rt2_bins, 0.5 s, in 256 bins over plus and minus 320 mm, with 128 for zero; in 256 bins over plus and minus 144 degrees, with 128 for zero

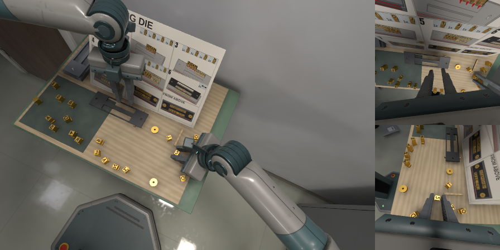R 525 -120 39, 1 49 -87, 100 -3 -1, 25. L 579 101 130, -19 -6 -98, 33 -94 0, 26. Base. Camera 381 -155 717, 35 7 -94, 46 -88 10

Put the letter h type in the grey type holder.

0 131 126 139 128 129 128 205 128 128 128 128 128 128 204 128 128 128
